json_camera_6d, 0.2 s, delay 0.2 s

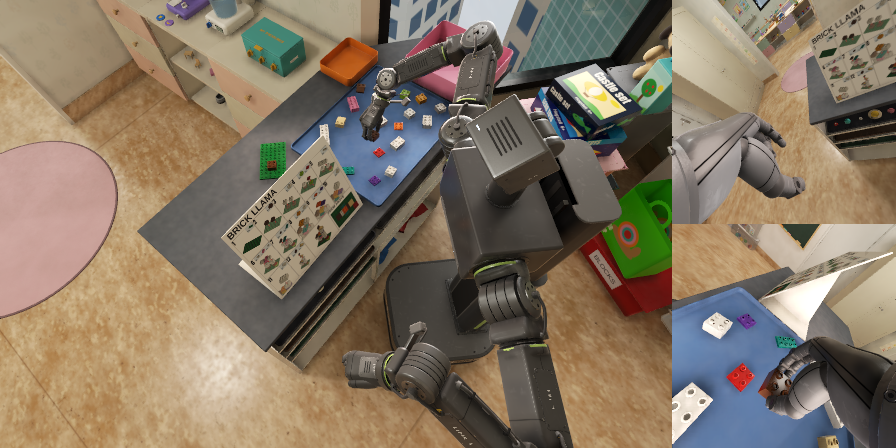R 131 -317 1365, 7 45 89, -68 68 -29, 26, tips 13 17 104, 20 56 105, 6 56 105, -8 35 47, -18 35 43. L 55 289 779, 6 44 89, 98 13 -13, 30, tips 13 -10 104, 12 -69 105, 5 -37 63, -8 -34 55, -17 -32 50. Base. Camera 1157, -6 -45 -89
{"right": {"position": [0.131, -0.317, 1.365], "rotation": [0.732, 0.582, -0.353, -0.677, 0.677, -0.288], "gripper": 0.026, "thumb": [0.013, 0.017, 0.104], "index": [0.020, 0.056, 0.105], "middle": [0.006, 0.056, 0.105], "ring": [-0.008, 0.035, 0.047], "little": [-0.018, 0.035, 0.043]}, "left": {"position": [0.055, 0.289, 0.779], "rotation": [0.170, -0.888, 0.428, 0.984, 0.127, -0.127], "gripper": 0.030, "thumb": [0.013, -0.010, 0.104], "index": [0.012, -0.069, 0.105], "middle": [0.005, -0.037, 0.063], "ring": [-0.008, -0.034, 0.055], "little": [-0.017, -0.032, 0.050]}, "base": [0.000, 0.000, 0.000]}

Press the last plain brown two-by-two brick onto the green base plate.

{"right": {"position": [-0.004, -0.309, 1.370], "rotation": [0.489, 0.765, -0.419, -0.870, 0.461, -0.174], "gripper": 0.011, "thumb": [0.015, 0.039, 0.098], "index": [0.019, 0.046, 0.102], "middle": [0.005, 0.045, 0.101], "ring": [-0.008, 0.035, 0.047], "little": [-0.018, 0.035, 0.043]}, "left": {"position": [0.054, 0.289, 0.779], "rotation": [0.170, -0.888, 0.427, 0.984, 0.127, -0.128], "gripper": 0.030, "thumb": [0.012, -0.010, 0.105], "index": [0.012, -0.069, 0.105], "middle": [0.005, -0.037, 0.063], "ring": [-0.008, -0.034, 0.054], "little": [-0.017, -0.032, 0.050]}, "base": [0.000, 0.000, 0.000]}
